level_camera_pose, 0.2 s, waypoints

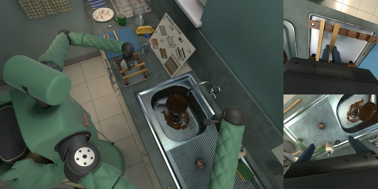R 368 920 299, 0 100 0, -16 0 99, 110. L -89 1178 888, 0 100 0, -42 0 91, 11. Base. Camera 2140, 0 87 49, 100 0 0
R592730325500600500484500599110 L478795472500600500458500591011 B500500500

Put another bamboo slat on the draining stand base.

L477798471500600500458500591000
